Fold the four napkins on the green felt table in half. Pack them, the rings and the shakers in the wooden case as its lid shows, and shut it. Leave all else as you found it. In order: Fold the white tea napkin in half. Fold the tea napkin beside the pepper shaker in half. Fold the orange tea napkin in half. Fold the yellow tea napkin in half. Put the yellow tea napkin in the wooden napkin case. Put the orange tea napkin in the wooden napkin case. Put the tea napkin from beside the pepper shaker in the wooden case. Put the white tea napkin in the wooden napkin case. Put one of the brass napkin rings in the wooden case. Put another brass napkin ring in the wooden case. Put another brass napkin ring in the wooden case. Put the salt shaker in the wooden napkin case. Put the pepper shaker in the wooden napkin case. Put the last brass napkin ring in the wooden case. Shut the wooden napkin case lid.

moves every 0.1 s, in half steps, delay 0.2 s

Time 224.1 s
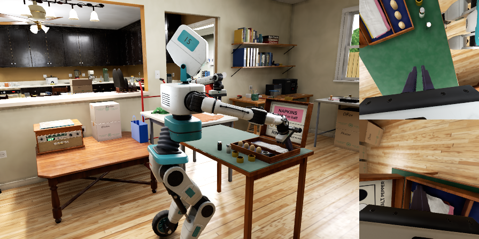C512 R681636628545585528427553456000e599561558 L570583703500600500406500466016e519532755

R506502504
R508502505
R508502505
R507502506
R506502504
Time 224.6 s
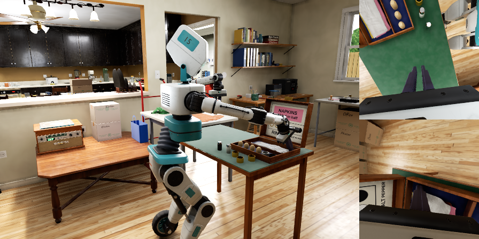C512 R682636629545585527427552456000e599561559 L570583703500600500406500466016e519532755

R503502503
R503502501
hold
hold
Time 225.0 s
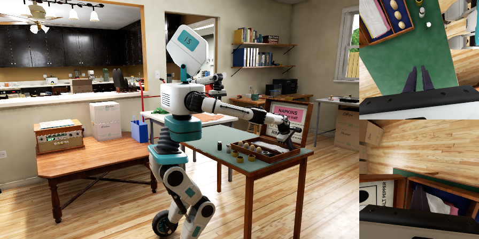C512 R683636629545585527427552456000e600561561 L570583703500600500406500466016e519532755

R503502503
R504502505
R504502505
R504502505
R507502506
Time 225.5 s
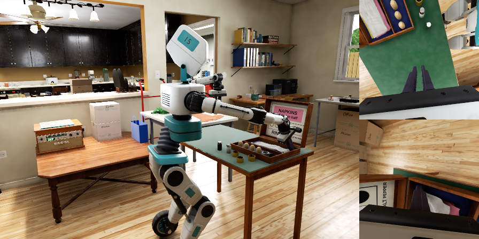C512 R684636630545585527427552456000e600561562 L570583703500600500406500466016e519532755

R507502506
R506502504
R506502504
hold
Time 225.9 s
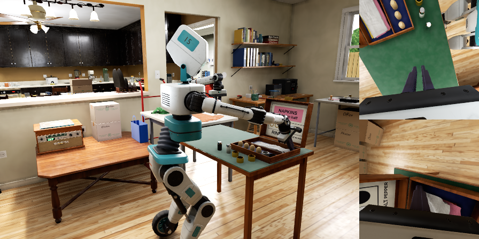C512 R685636631545585528427552456000e600561564 L570583703500600500406500466016e519532755

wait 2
R500498500
R500494500
R499490498
R499488498e502488495
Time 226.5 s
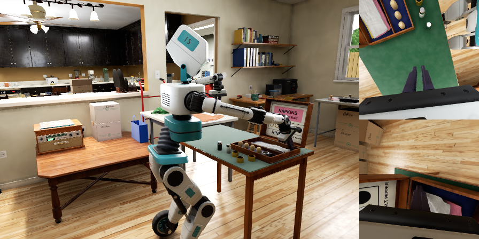C512 R685636632544585527427552456000e600561565 L570583703500600500406500466016e519532755

R500490500
R497490499
R485482495497500503500
R473470491496500506500
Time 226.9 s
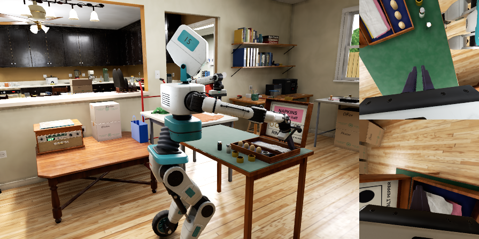C512 R685634631545585527427552456000e600560564 L570583703500600500406500466016e519532755

R468466489497500508500
R466468490495500508500
R467466491495500508500
R469470491497500508500
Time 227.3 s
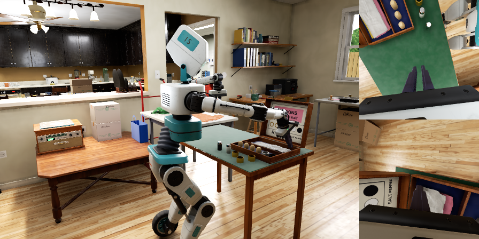C512 R679627629541588525425548454000e600556559 L570583703500600500406500466016e519532755

R482482492498500505500
R495494498
hold
hold
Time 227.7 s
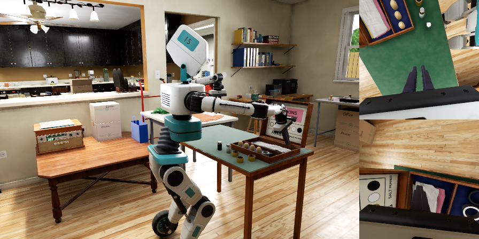C512 R674622627537590523423544453000e600552556 L570583703500600500406500466016e519532755

R470492488496500506540
R438482479492500514540e495474472
R426476475491500516540e495472472
R426478475489500517540
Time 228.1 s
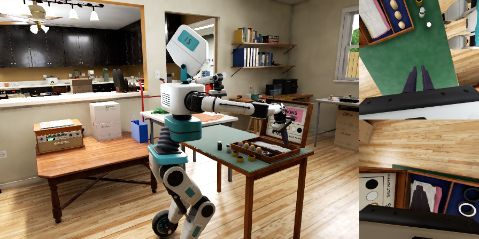C512 R670621626534592521422540452000e600552555 L570583703500600500406500466016e519532755

R426480475489500517540
R426478475489500517540
R425476473489500517529
R426476475491500516500
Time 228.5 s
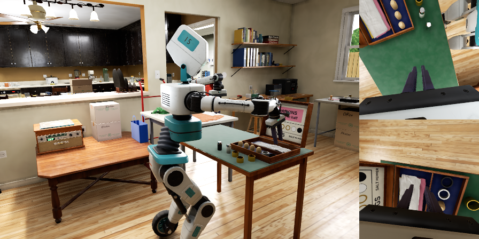C512 R654616621524596514418527450050e598547548 L570583703500600500406500466016e519532755

R426478475492500518500
R425482473490500519500e493482483 Le500500500
R425498473491500514500
R426518469494500511500
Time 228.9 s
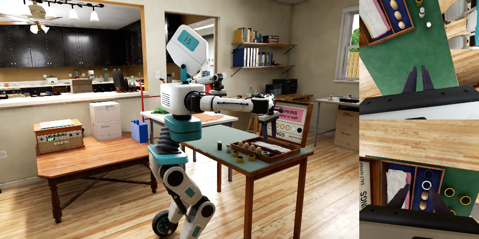C512 R636610614510599506415512448068e596543542 L570583703500600500406500466016e519532755

R425528467495500508500
R425528467495500508500
R424526470495498508500
R431524471497500508500
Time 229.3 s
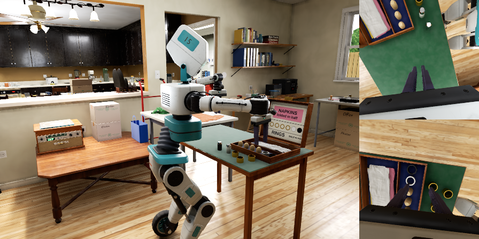C512 R621614608505600502415505448068e593544537 L570583703500600500406500466016e519532755

R459516482498500507500
R487506494
R498500501
hold
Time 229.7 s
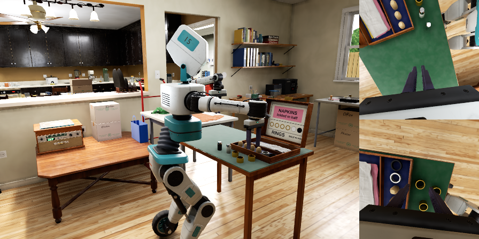C512 R610618603500600501415501448068e590546530 L570583703500600500406500466016e519532755

hold
hold
R500510500500500500487
R500520500
R500524500
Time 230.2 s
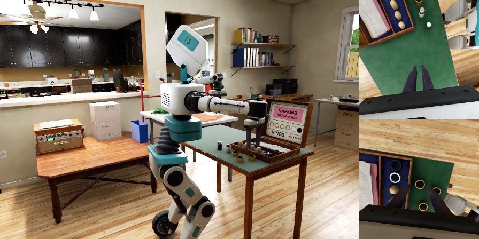C512 R610619603500600500415500448068e590546531 L570583703500600500406500466016e519532755

R500522500e501502504
R498522501e501502502
R497524499e501504502
R499528498
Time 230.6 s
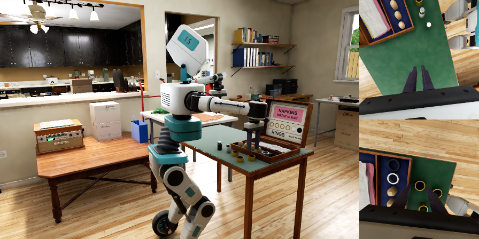C512 R609623603500600500415500448055e590547531 L570583703500600500406500466016e519532755

R502530499
R500532500
R500534500
R500534500
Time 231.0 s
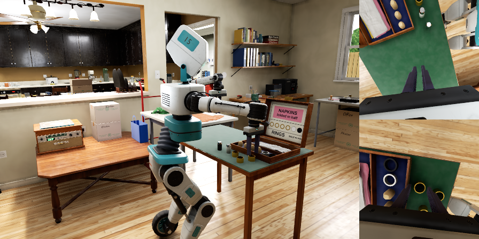C512 R609630603500600500415500448055e590549531 L570583703500600500406500466016e519532755

R500530500
R500518500
hold
hold
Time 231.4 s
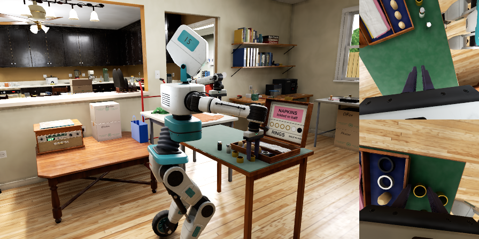C512 R609637603500600500415500448055e590552532 L570583703500600500406500466016e519532755

hold
R500500500500500500496
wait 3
R500500500500500500496
hold
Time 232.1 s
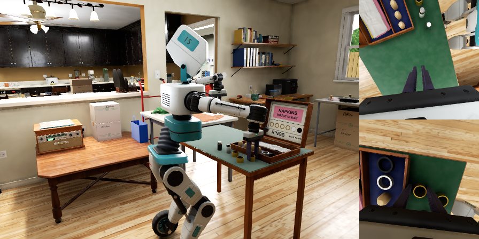C512 R609637603500600500415500448051e590552532 L570583703500600500406500466016e519532755

R500500500500500500496
hold
R500500500500500500496
hold
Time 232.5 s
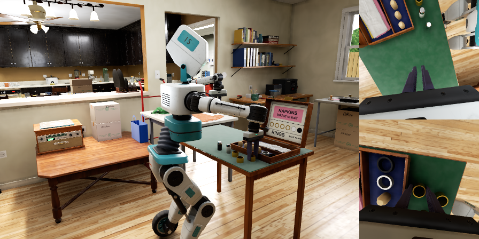C512 R609637603500600500415500448044e590552532 L570583703500600500406500466016e519532755

R500500500500500500496
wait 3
R500478500
R500456500
R500448500
R501452502
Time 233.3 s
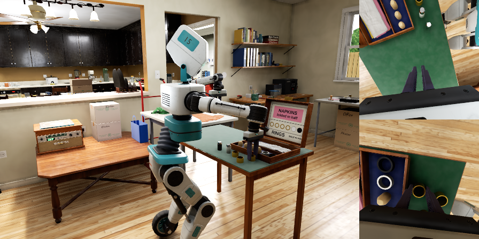C512 R609635603500600500415500448042e590552532 L570583703500600500406500466016e519532755

R504458511
R506464521
R508466527
R509470529
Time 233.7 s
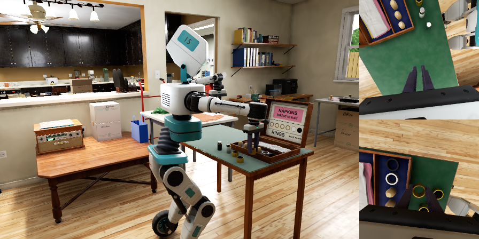C512 R610625604500600500415500448042e590548532 L570583703500600500406500466016e519532755

R515480544
R519492561e530494561
R520496569e530492566
R523496570
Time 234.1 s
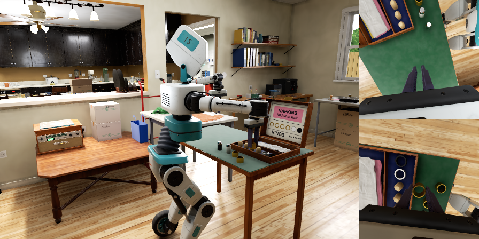C512 R612619611500600500415500448042e594546538 L570583703500600500406500466016e519532755

R522496569
R522496567
R515502550
R510510532
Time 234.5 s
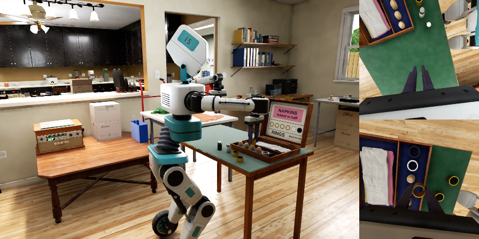C512 R617618627499600500415499448042e600546554 L570583703500600500406500466016e519532755

R509512524
R507512523
R503508514499500498500
R501502504
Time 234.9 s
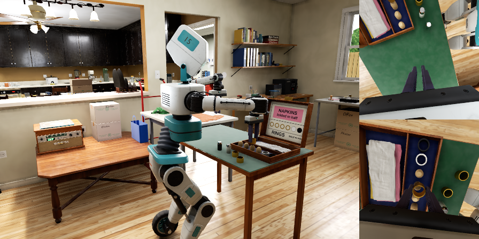C512 R620620636499600500415500448042e602547564 L570583703500600500406500466016e519532755

hold
hold
R499504498
R497512497
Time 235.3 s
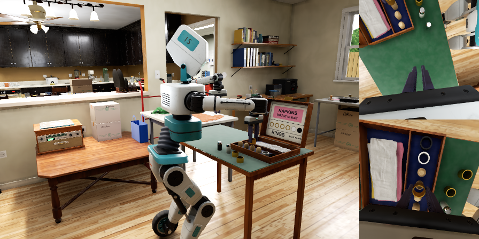C512 R620621637500600500415500448042e602547564 L570583703500600500406500466016e519532755

R497516497
R499518498
R500518500
R500518500
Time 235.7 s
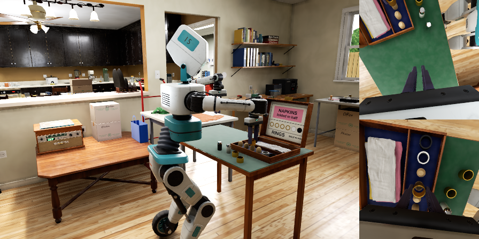C512 R619624637500600500415500448042e602549564 L570583703500600500406500466016e519532755

R500518500
R500518500
R500518500
R500518500
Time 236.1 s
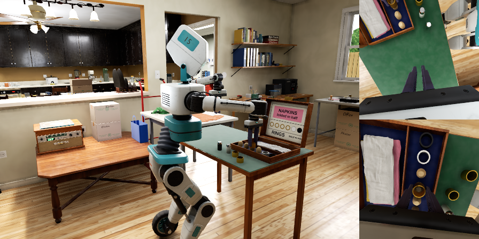C512 R619627637500600500415500448042e602550564 L570583703500600500406500466016e519532755

R500520500
R500518500
R500510500
hold
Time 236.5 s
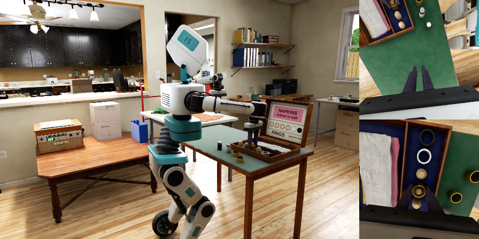C512 R619632637500600500415500448042e602553565 L570583703500600500406500466016e519532755

hold
R500502500
hold
hold
R500504500500500500517
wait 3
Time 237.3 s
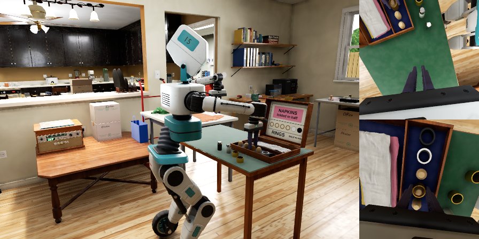C512 R619633637500600500415500448042e602553565 L570583703500600500406500466016e519532755

hold
hold
R500480500e502484499
R500462500e502474495
R500456500
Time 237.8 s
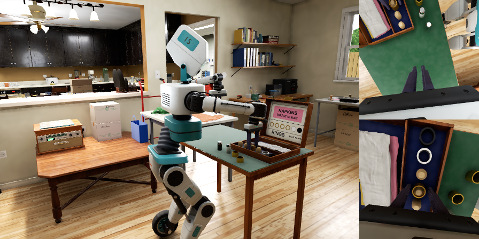C512 R619633637500600500415500448059e602554565 L570583703500600500406500466016e519532755

R497458497
R486456480
R471458458
R457476446
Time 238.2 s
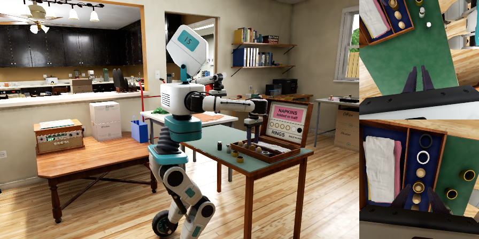C512 R619623636500600500415500448059e602549564 L570583703500600500406500466016e519532755

R453496439
R452506437
R449506436
R449506436e473496435
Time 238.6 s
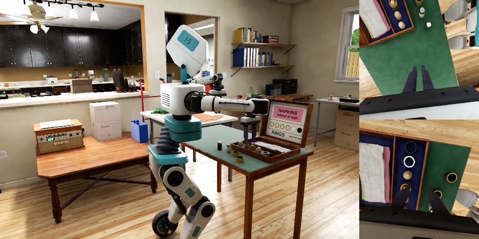C512 R610619624501600500415501448059e599546551 L570583703500600500406500466016e519532755

R449508436e470494439
R450506438
R453508439
R464516452
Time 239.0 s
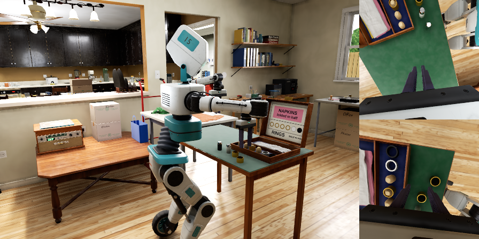C512 R599620610501600500415501448059e593546536 L570583703500600500406500466016e519532755

R475524469
R482528475
R482528477
R490528485
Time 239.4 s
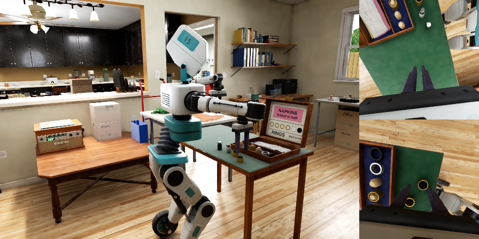C512 R591624600501600500415501448059e586547526 L570583703500600500406500466016e519532755

R498530494
R500530500
R500530500
R500530500
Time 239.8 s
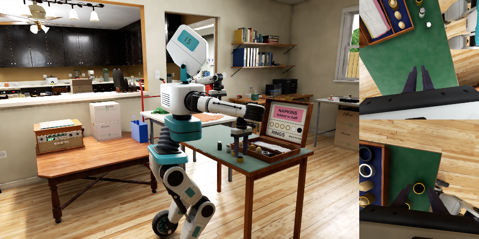C512 R590631597500600500415500448059e584549524 L570583703500600500406500466016e519532755

R500526500
R500516500
hold
hold
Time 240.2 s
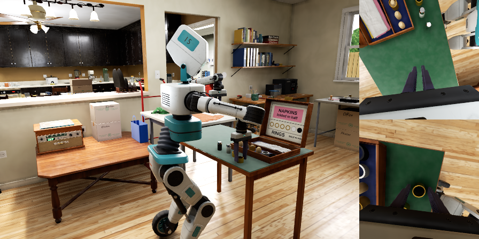C512 R589637597500600500415500448059e585552524 L570583703500600500406500466016e519532755

hold
R500500500500500500496
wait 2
R500500500500500500496
hold
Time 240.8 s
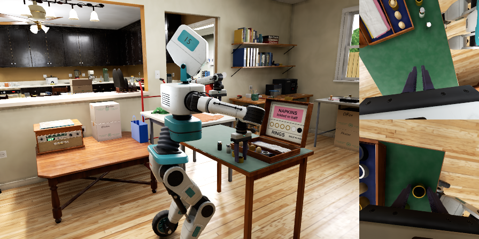C512 R590637597500600500415500448055e585552525 L570583703500600500406500466016e519532755

R500500500500500500496
hold
R500500500500500500496
hold
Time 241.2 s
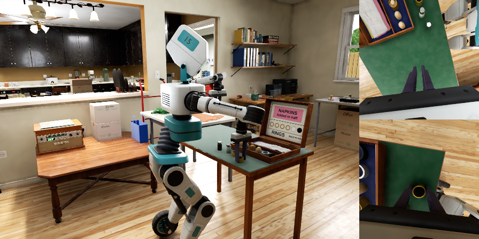C512 R590637597500600500415500448047e585552525 L570583703500600500406500466016e519532755

R500500500500500500496
hold
R500500500500500500496
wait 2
R500480500
R500462500
R500454500
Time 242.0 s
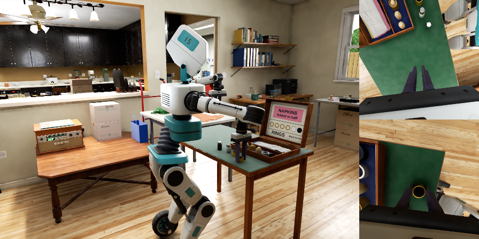C512 R590637597500600500415500448042e585552525 L570583703500600500406500466016e519532755

R501456502
R508458514
R517462528e523480525
R522464534
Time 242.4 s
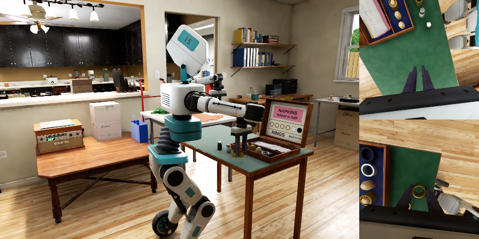C512 R590627598500600500415500448042e584549524 L570583703500600500406500466016e519532755

R521466537
R523478549
R528492562
R531498568
